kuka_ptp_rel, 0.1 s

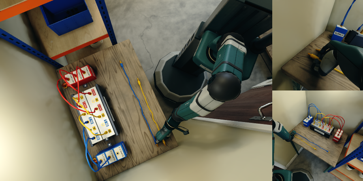R joints 9 47 119 -37 37, 625 -54 -4, 37 31 -88, 79 -61 12, 0, tips 20 35 105, 18 56 108, 7 44 67. Torso joints 657. Base. Camera 522 -269 1032, -11 -6 -99, -42 91 -1

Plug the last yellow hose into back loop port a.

PTP_REL {A1 0.00, A2 -0.82, A3 0.44, A4 0.36, A5 0.01}
GRIP(0.0)
